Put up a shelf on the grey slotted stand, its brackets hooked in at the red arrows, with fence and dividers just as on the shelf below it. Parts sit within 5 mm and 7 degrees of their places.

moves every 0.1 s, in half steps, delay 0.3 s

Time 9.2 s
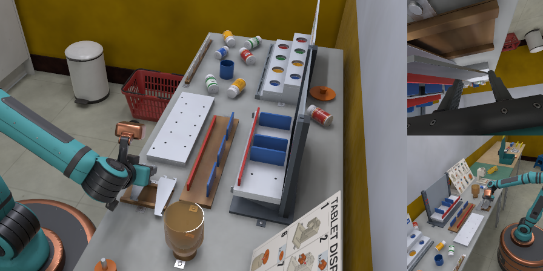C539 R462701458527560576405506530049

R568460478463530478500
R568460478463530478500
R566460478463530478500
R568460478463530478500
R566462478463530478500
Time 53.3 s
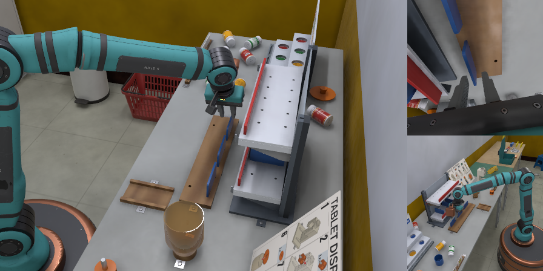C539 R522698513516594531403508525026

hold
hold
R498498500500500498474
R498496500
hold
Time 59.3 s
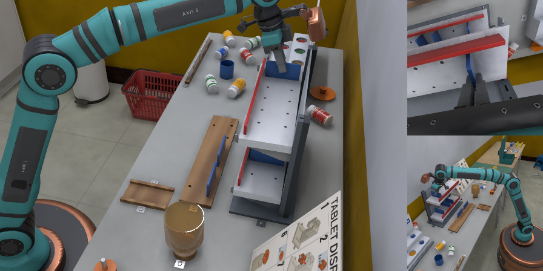C539 R557646499535593491525500597013

R498466498
R490442497500494500504
R474418496498486500500
R453422493498476500500
R432448492496464497500
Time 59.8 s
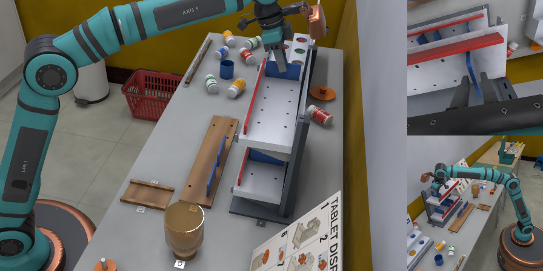C539 R557644499535593491525500597023

R419484490496456497500
R413510489496450497500
R411526489496448497500
R415536489496448497500
R419546488496448497500
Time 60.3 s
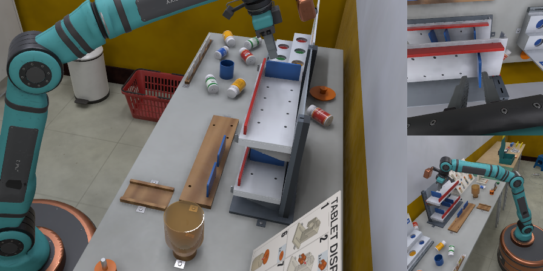C539 R547634498537593497504502600026

R423552488496450497500
R427560485496450497500
R431566486496450497500
R436572484496448499500
R442578483496448499500
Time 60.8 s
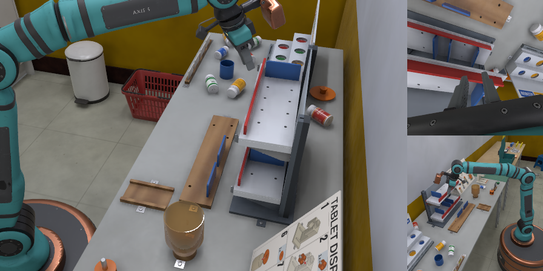C539 R531642496538592507469505595026

R446580482496448499500
R448582480496450497500
R448582480496450497500
R450584480496450497500
R457586477496448499500
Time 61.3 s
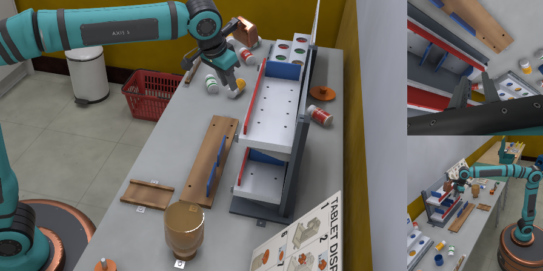C539 R519658493534592518437508577026

R463590474498448502500
R476594472497448504500
R487596468497450504500
R499590467497456504500
R506574471497464504500
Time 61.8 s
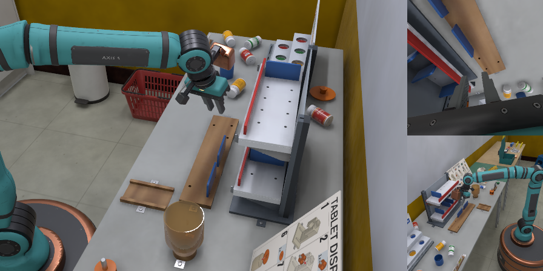C539 R511676489527593526414511550026

R509552477499476504500
R506526487500486502500
hold
R498500498
hold
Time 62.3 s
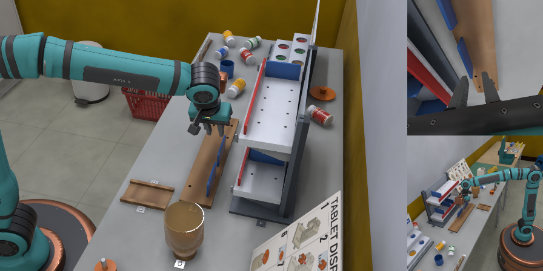C539 R511692483517593531404509526026

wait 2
R507510497
R517526496
R521550495
R519564497
R510562498
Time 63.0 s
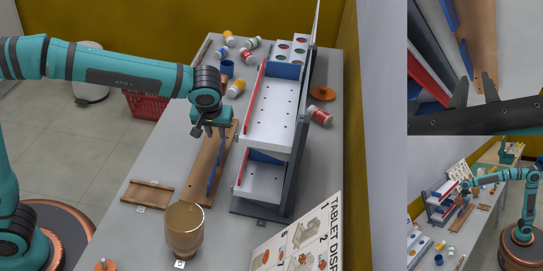C539 R512693483516594531403509524026

R504550499
R500530498
hold
hold
R498498500500500500474
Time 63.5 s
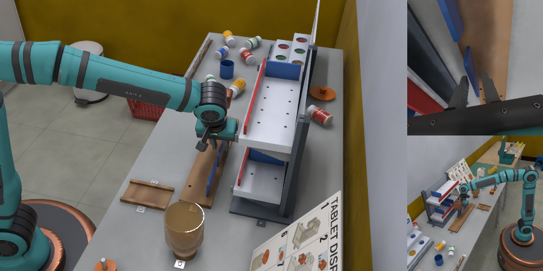C539 R516705482516594531403509524026

hold
hold
hold
hold
hold
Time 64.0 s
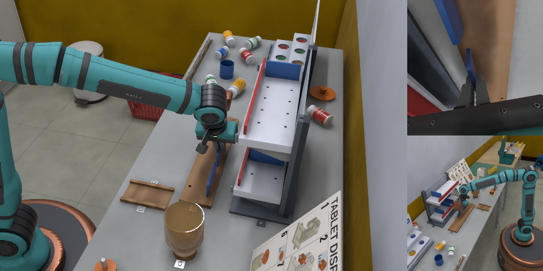C539 R516706482516594531403509524005

R496480499
R494460499500502500500
R486428502500506500500
R477404505500512498500
R467384507501522496500
R462374509503532496500
R473370506505540497500
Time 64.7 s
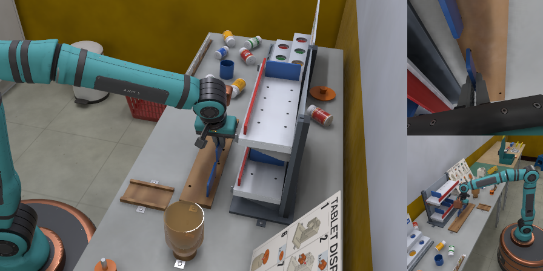C539 R515700483517594531404509526005

R488370502504546499500
R506376499504548499500
R517378496504550501500
R521380493506550501500
R524382491506550501500
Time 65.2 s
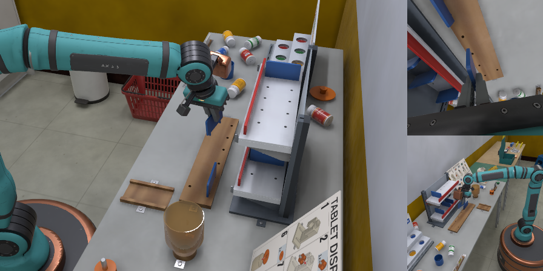C539 R510675484525593527413509548005

R524384491506550501500
R524388491506550501500
R528394490504550501500
R532402489504548501500
R540414488504548501500
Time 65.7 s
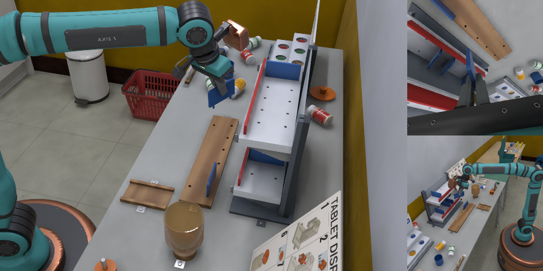C539 R515652483533592521435506576005

R549424485504548501500
R562436481504550501500
R572450476504550503500
R583466474502550502500
R589480473502550502500
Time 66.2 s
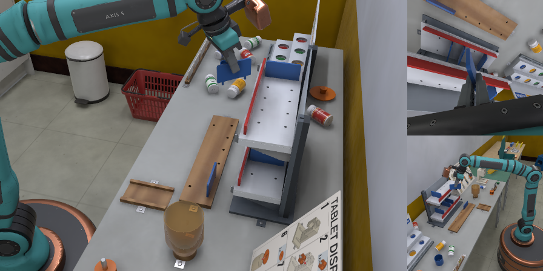C539 R523634481537592511464503593005

R589496473502550502500
R583510474502550502500
R572530476502548502500
R560546481502546502500
R541556486500534502500
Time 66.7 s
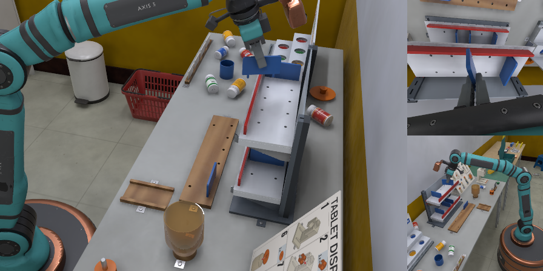C539 R542629475537593499502500600005

R524556489500522500500
R509540495
hold
hold
hold
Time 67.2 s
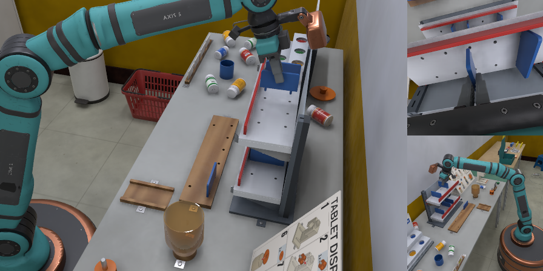C539 R550639473534594492524500597005

hold
R496504499
R494508499
R494514499
R496514499
R496514499
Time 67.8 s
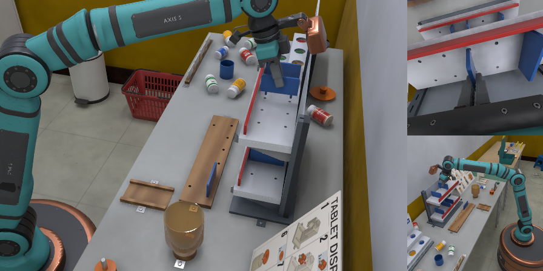C539 R551641473535593491524500597005

R498514500
R496512497
R496510497
hold
hold
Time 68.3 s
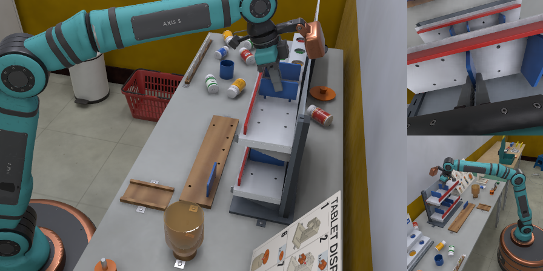C539 R550644473535593491524500597005

R498498500
hold
hold
R496498499500500500517
hold
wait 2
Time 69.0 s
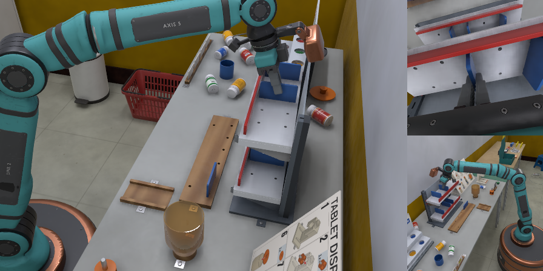C539 R550646473535593491524500597005

R498486498
R498466498
R490440497500496500504
R475418494498488500500
R453422491498476500500
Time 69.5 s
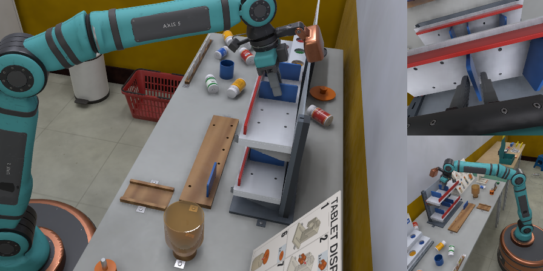C539 R550646473535593491524500597022

R431448488496464497500
R417482486496454497500
R411508485496450497500
R411526485496448497500
R415536485496450497500
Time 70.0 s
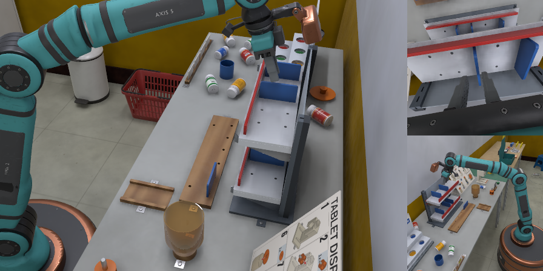C539 R545634472535593494514501599026

R417546486496450497500
R421554484496450497500
R426560481496448497500
R430566479496448497500
R436570480496448497500
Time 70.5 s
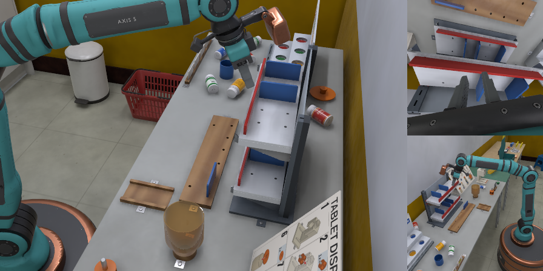C539 R528639469538593504479504598026

R440576479496450499500
R444578480496450499500
R447582478496448499500
R449582478496448497500
R449584476496448499500
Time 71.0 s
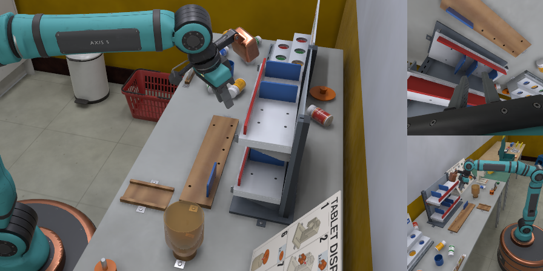C539 R515653465536592515446508584026

R455588475496450499500
R462592472496450501500
R473594468498450502500
R487598466497450504500
R499592464497454504500
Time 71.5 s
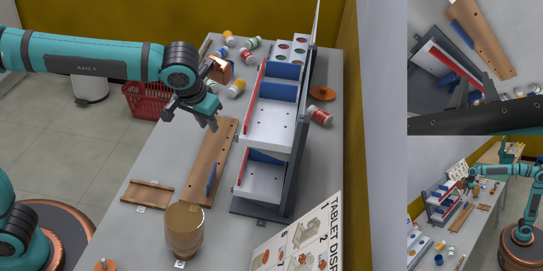C539 R505670461530592524420510559026

R509576469497462506500
R509554477499474504500
R506528487
hold
hold
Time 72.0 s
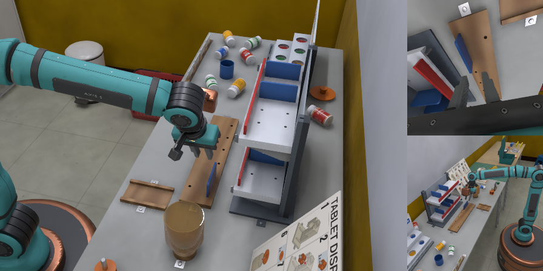C539 R503689454519593531405510530026

hold
R507512497
R515526496
R519548495
R517562496498502500500
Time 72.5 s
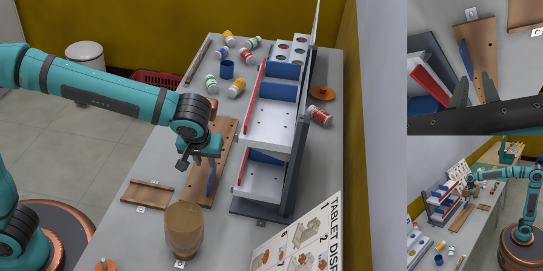C539 R504693453516593532403509524026

R510560498
R504550499
R500528498500500500500
hold
R498504500
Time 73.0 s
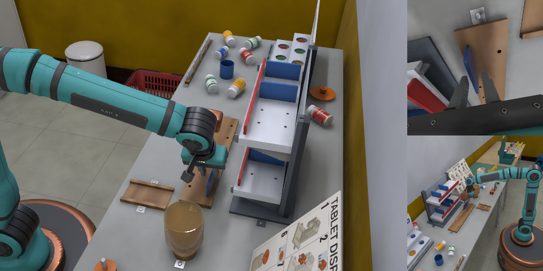C539 R507703452516594531404509525026

R498500500500500500474
hold
hold
hold
hold
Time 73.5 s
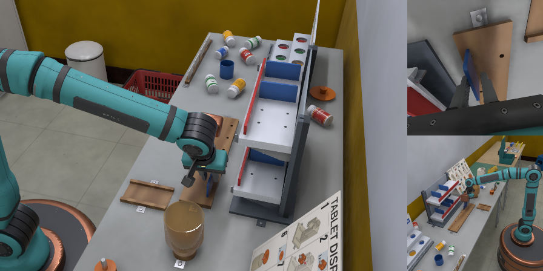C539 R508706452516594531403509525011

hold
R496480499
R494460501
R487430506500504498500
R480406511500510498500
R471386518501522496500
R466376523503532496500
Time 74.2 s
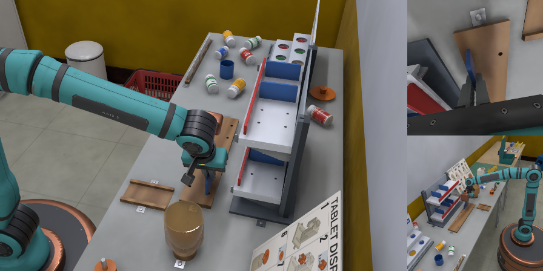C539 R507703452516594531404508525005

R476374527503542496500
R490376525504546499500
R509382518504550501500
R520384515506550501500
R527386512506550501500
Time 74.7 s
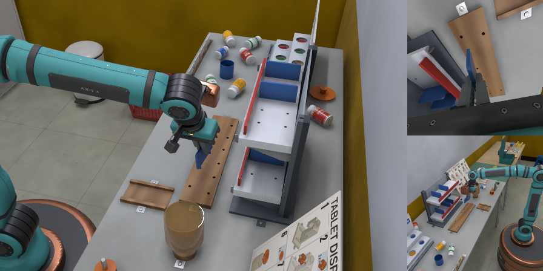C539 R502680456523593528410510542005

R527386512506550501500
R527390512506548501500
R526392514504548501500
R528396512504548501500
R533402511504550503500
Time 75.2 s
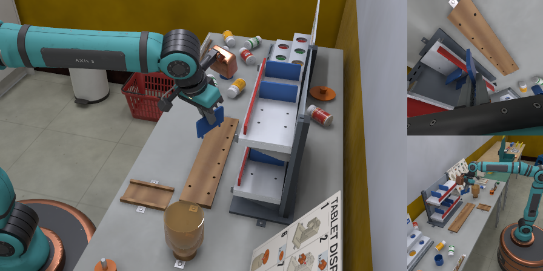C539 R507658459531593522430507571005

R541410508504550503500
R550418505504550501500
R563432501504550501500
R575444497504550501500
R588460493504550501500
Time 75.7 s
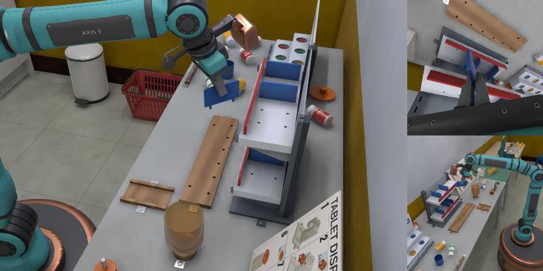C539 R514638461535593513458503591005

R597474490502550500500
R597492490502550502500
R594506492502548502500
R584528492502548502500
R572546495502544500500
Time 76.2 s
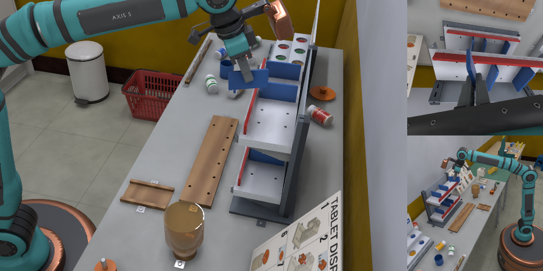C539 R530629460537593502492501600005

R547556497500534500500
R527556498500522500500
R509538497
R500520498
hold
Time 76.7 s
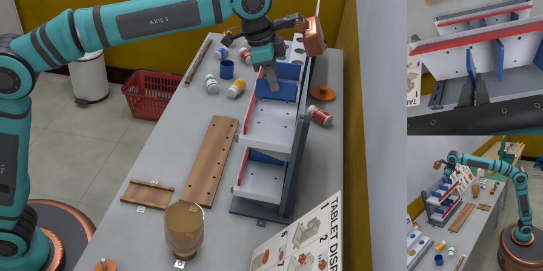C539 R546637460535594493521500598005

hold
hold
R498504500
R498510500
R496514499
R496514497
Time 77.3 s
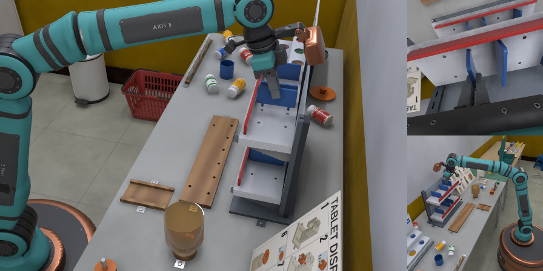C539 R547641459534594492524500597005

R496514497
R498514498
R498512500
R496510499
R496506499
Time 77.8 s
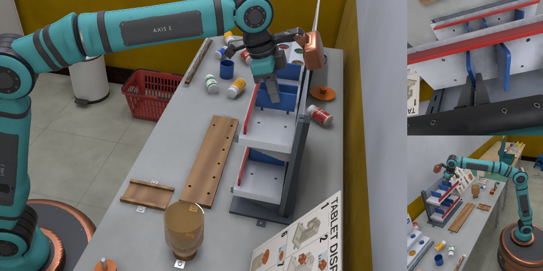C539 R547644459534594492524500597005

hold
hold
R498498500500500500517
hold
hold
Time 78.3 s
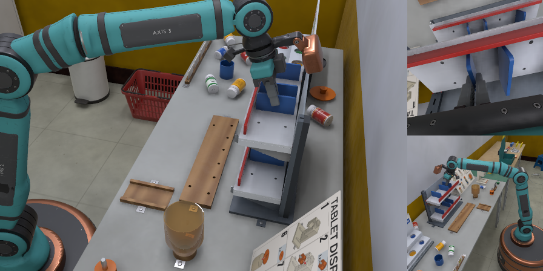C539 R547646460534594492524500597005

hold
R496494497
R496480497
R494458499500500500528
R484432502
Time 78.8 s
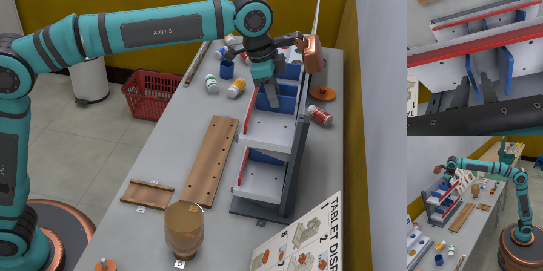C539 R547646460534594491524500597022

R469412505
R437414513
R414428519
R410448521
R424466519
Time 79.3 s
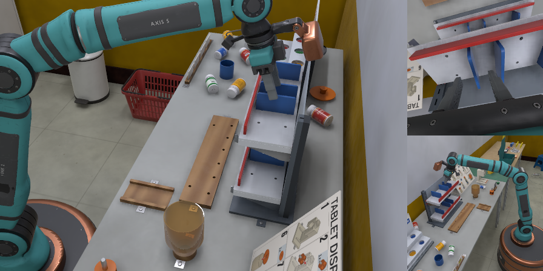C539 R544636460534594491524500597050

R454480511
R477490505
R490496500
hold
hold
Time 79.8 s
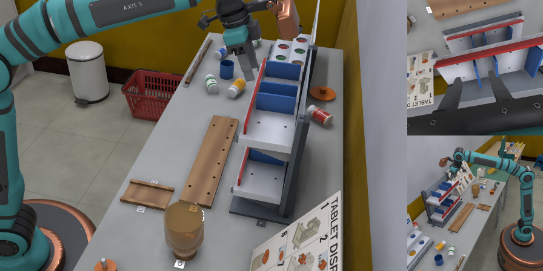C539 R530627464534594491524500597050

hold
hold
hold
hold
hold
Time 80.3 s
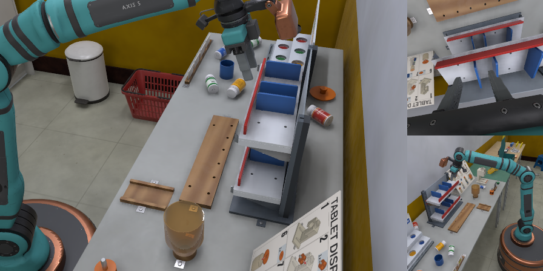C539 R530627464534594491524500597050

hold
hold
hold
hold
hold
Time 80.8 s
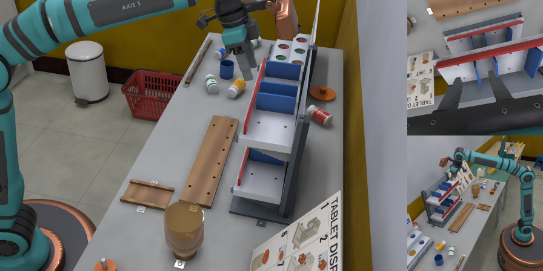C539 R530627464534594491524500597050

done
